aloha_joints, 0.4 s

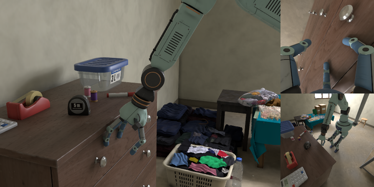R joints -13 41 100 -7 3 20, 569 148 67, 42 13 -90, 91 -5 42, 90, tips 0 -54 146, 49 24 147, -45 23 146. Torso joints 181. Camera 165 965 491, 36 -89 -27, -93 -37 0
[-0.224, 0.716, 1.740, -0.122, 0.053, 0.351, 0.63, 0.000, -0.054, 0.146, 0.049, 0.024, 0.147, -0.045, 0.023, 0.146, 0.181]

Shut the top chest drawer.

[-0.232, 0.683, 1.771, -0.067, 0.060, 0.319, 1.00, 0.000, -0.082, 0.147, 0.077, 0.057, 0.139, -0.078, 0.058, 0.139, 0.181]
